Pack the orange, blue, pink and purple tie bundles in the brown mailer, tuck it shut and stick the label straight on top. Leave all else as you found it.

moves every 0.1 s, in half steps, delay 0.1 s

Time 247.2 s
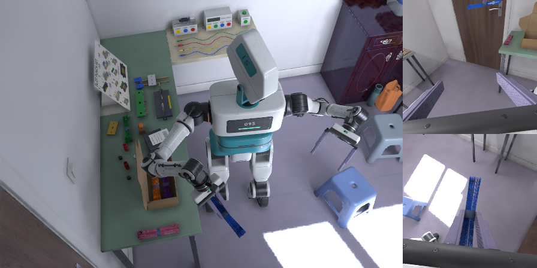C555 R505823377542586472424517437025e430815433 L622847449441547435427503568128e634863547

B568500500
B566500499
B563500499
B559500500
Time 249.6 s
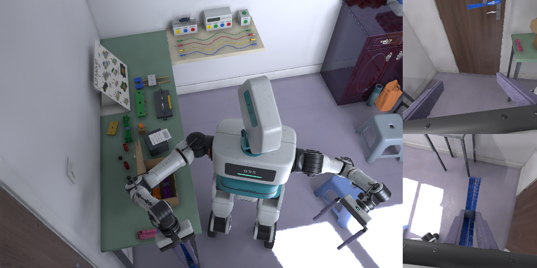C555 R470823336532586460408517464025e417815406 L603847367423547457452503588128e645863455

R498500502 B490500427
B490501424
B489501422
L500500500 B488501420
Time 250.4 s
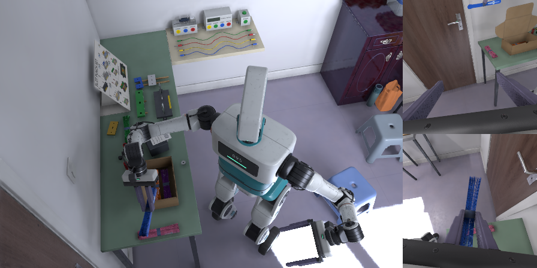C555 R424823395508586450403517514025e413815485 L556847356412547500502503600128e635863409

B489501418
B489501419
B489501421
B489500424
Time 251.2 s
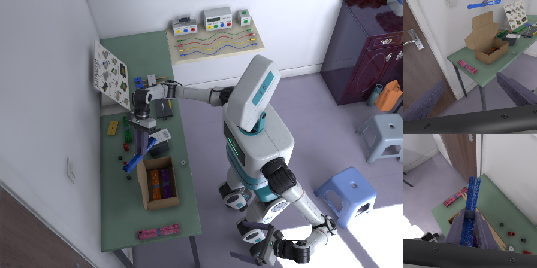C555 R412823458485586451418517555025e439815541 L514847366421548538545503589128e611863382

B492500443
R498500498 L500500498 B493500448
R500500498 B494500454
B494500460
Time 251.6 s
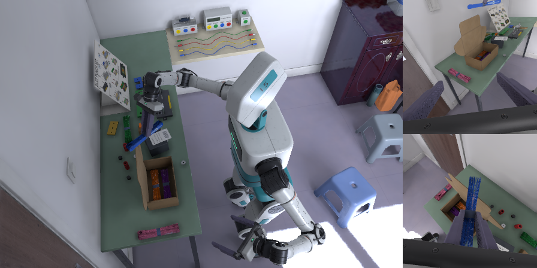C555 R416823485476586455430517569025e461815564 L499847375429547552561503579128e595863372

R500500498 B495500466
B496500472
B497500478
B498500485
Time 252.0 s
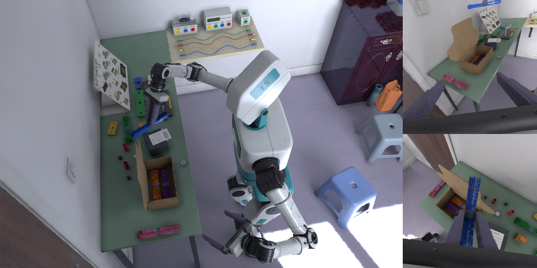C555 R419823496473586457436517575025e469815571 L493847380434547558567503574128e589863370

R500500498 L502500498 B499500492
hold
hold
hold
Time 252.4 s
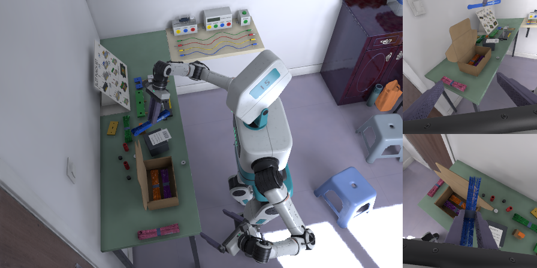C555 R420823499472586458437517576025e473815573 L492847382435547559568503573128e587863369

hold
R516520490502490502500 L476520510500494488460
R532544479505478507500 L448544520498486475460
R542570466506466511500 L424562530497478467460
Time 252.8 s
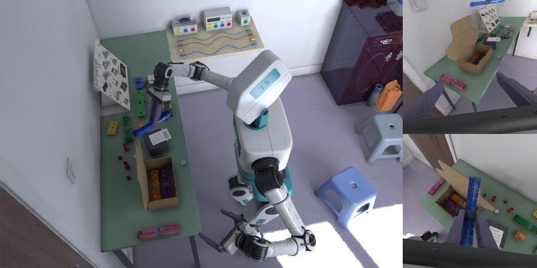C555 R424828496473586457431514571025e474818574 L486851384437554556565497576120e586861365

R544586454508456511500 L411570538496470461460
R531592448508454513500 L410572540496468461460
R515590446506454513500 L415568539496468465474
R503566458504466511500 L437550528496474475500
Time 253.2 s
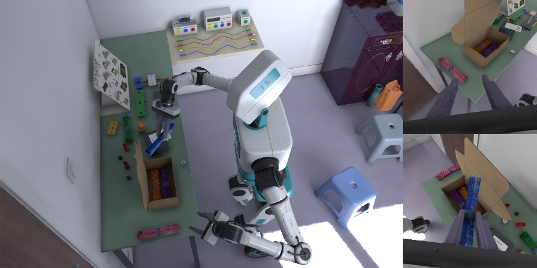C555 R430845487478586454412504548025e475826574 L470865391443570543547484587054e577852352

R494538475503482507500 L462530512496484487500
R494522485501488504500 L477520504497490491500
R494518487501490504500 L479518505499490492500
R492520487501490504500 L477518504499490494500
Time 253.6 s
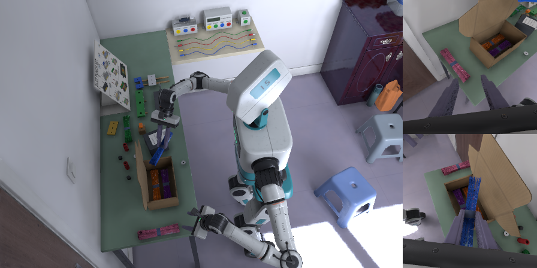C555 R430854481481586453406498534025e475831571 L461872394447578535534482592054e564839340

R490520486499490504500 L477516506499492494500
R492520487499490504500 L477516504497492491500
R492520485502490502500 L480518501497492491500
R490522484501490504500 L478520500499490492500
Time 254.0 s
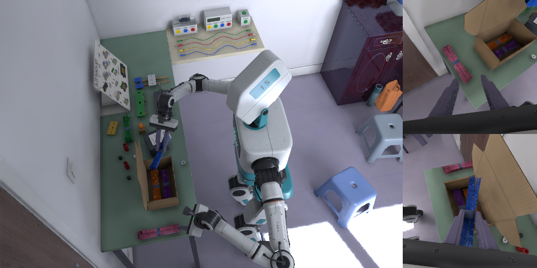C555 R428858478483586452404495526025e474833569 L456876395450581530527482595054e555828335

R488532476501486506500 L465530500498484489500
R485546469503478509500 L451540504496480485500
R481554465503474509500 L444546507495478483500
R480560458502472511500 L436552508493474481500
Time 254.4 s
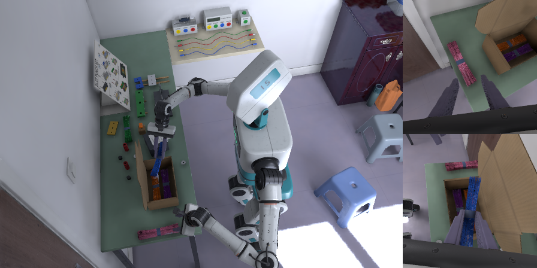C555 R425867473485586452401490513025e473836565 L447883395455586522513481597054e542839339

R478574450502466514500 L422564506490466476500e383560570
R476576447502464514500 L418564503488464476500
R480562458500472512500 L433552501489470482500
R490538474499482508500 L459532501493480491500
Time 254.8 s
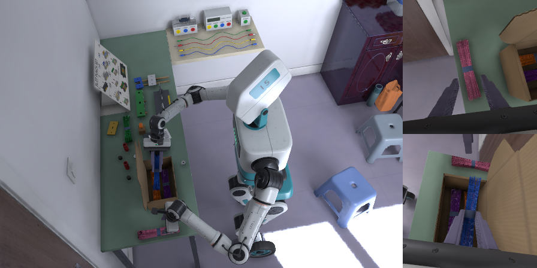C555 R420882462490586450402482487025e471841556 L431897396468594506486489598054e518852353

R498514489499492504500 L484514499
R500502498
hold
hold
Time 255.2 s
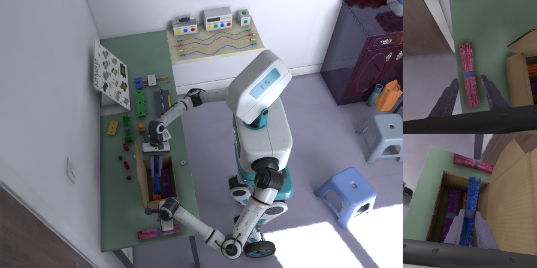C555 R419886460491585449404479482025e471843552 L428900396470595503480491598054e511854359

R496520501 L494522499
R492542501 L488546500
R488554498 L486556502498500500500
R488554498 L484552501
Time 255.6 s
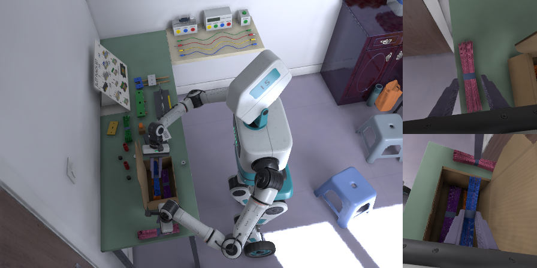C555 R418892460491585449404479482025e471844552 L426906396470595502480491598054e512855360

R490550498 L486546500
R492546501 L488540500
R492542501 L492524501
R492536499
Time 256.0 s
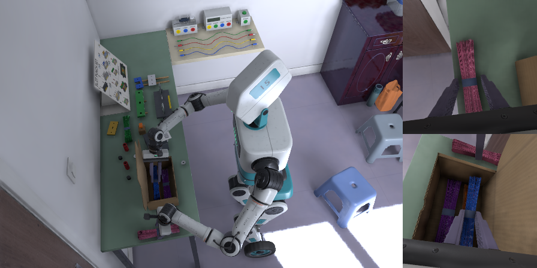C555 R416903459491585449404479482025e473848549 L423916396470595502480492598054e511858363

R496522499
hold
hold
R500498500500500500515 L500500500500500500466
hold
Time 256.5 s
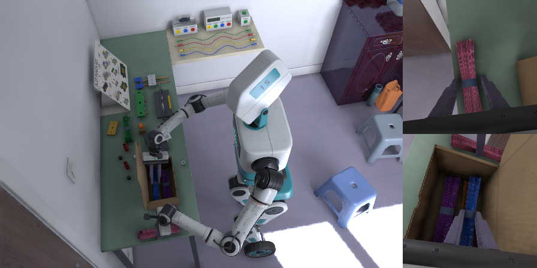C555 R415907459491585449404479482025e473850548 L423916396470595502480492598054e511858363

hold
hold
hold
hold
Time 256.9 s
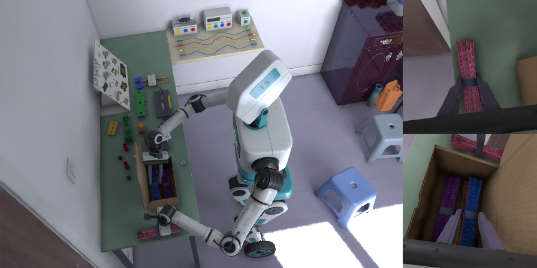C555 R415906459491585449404479482040e473850548 L423916396470595502480492598031e511858363

R502496500 L500496500
R506476501 L502480500
R510450502e491478517 L504454501500502500500
R513430504 L520428501500510500500
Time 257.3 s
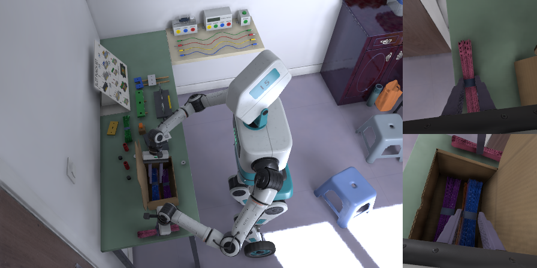C555 R416901459491585449404479482040e473848550 L423911397470595502481492598025e510857362

R515422508502500500500 L544416505498520500500
R511418532503502507500 L576426506494534497500
R504418561506504513500 L600446510492544497500
R495430590509504518500 L606456519494552497500
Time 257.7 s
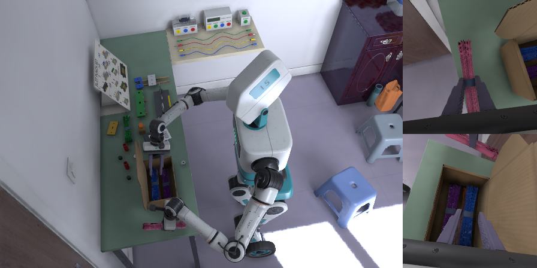C555 R418885465487586451405476483040e472843555 L435896398470595505500495600025e514852356

R489444608511504522500 L596458530494558497500
R485454617511506522500 L563466549494560497500
R487454617513506522500 L529478570494560499500
R486456613513506522500 L490488588494558501500
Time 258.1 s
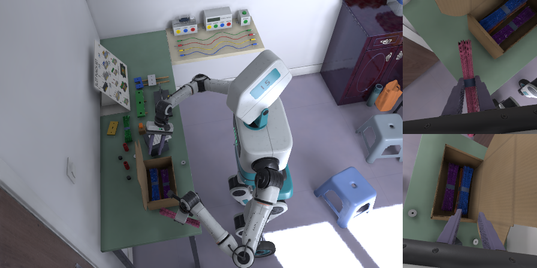C555 R416871492468586460410459485040e480835577 L452888408475596513546500589025e519847349

R487458605511506520500 L464496599496558501500
R491468582510504516500 L447500605497554504500
R493478554506502511500 L442502608499552506500
R496490526503502505500 L444502608499550506500
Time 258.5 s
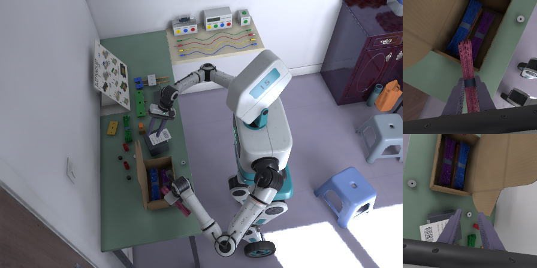C555 R414864509456583466415449485040e488831587 L444887428480596518575503566025e505849360

R499498508 L446500609499550508500e432498584
Re500492502 L450498607499548508500e440494583
L455496602501544508500e449486579
L466494582501534508500
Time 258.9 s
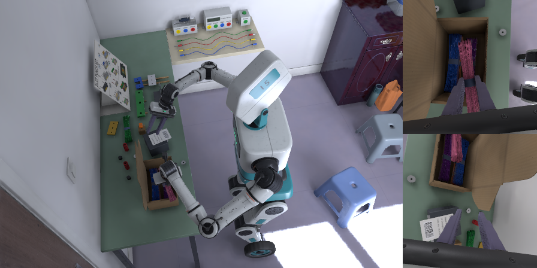C555 R413864511455583467416449485040e489829589 L431887454484596524595508529025e486847383

R500500500 L477496557501524506500
L487500528
L497500508502504500500
L500500498502500500500
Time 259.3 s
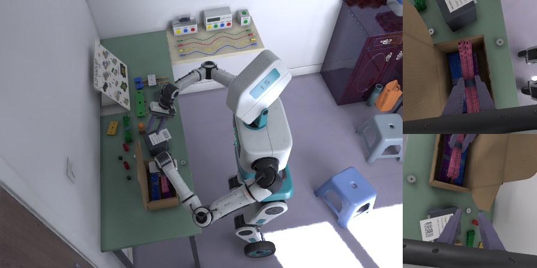C555 R413864511455583467416449485040e489829589 L428887462485595526598511518025e483845388

hold
L500504500
L500522500
L500542500
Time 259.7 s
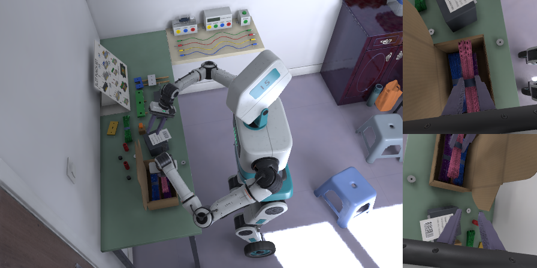C555 R413864511455583467416449485040e489829589 L428889462485595527598510518025e484846388

L498554498
L498556498
L500552500
L500546500
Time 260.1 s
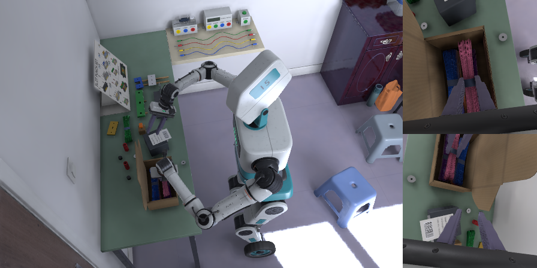C555 R413864511455583467416449485040e489829589 L428901462485595527598510518025e486850388

L500544500
L500538500
L500522500
hold
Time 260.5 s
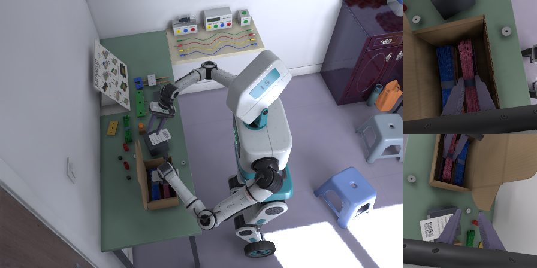C555 R413864511455583467416449485040e489829589 L428909462485595527598510518025e488853388

hold
L500498500500500500515
hold
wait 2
L500496500
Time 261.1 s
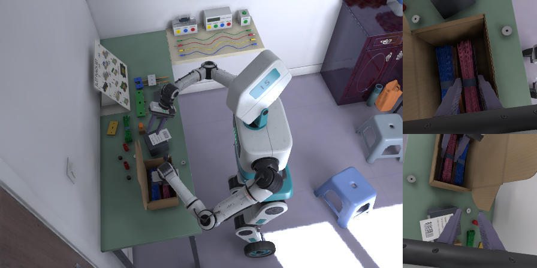C555 R413864511455583467416449485040e489829589 L428908462485595527598511518040e488853388

L500474500
L500446500e492486499
L500426500
L500418498502496498500
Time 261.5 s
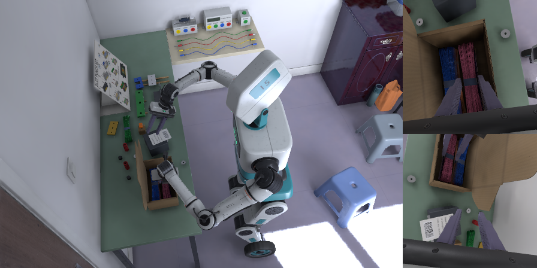C555 R413864511455583467416449485040e489829589 L428902462485595527598511518040e487851388

L500422486511482496500
L498436473522466491500
L498458465529456484500
L498478461531450481500
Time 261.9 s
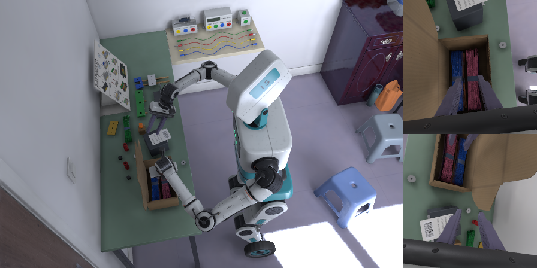C555 R413864511455583467416449485040e489829589 L428886459483593533594506532040e486847384

L496484461532450479500
L496484461534450477500
L498484461534452475500e541528470
L498486461533454473500
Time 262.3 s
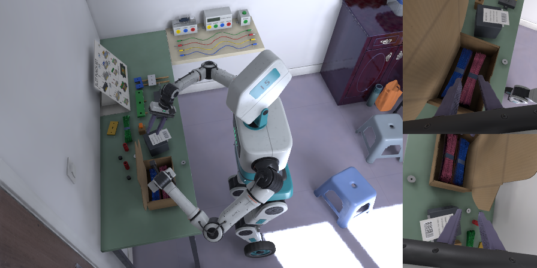C555 R413864511455583467416449485040e489829589 L427881450482585549575480563040e494852375

L496484461533456471500
L495482459533458469500
L496482461534458467500
L494482461534460465500
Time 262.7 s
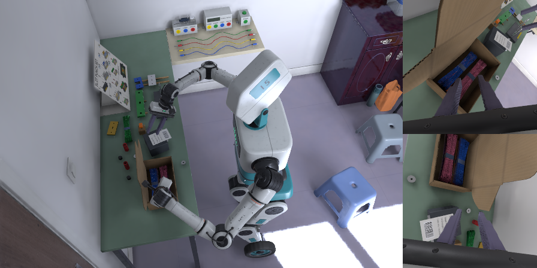C555 R413864511455583467416449485040e489829589 L427877441480575563542448574040e502856369

L494480463534462463500
L492478462535464461500
L492476464533468459500
L492474464533470459500
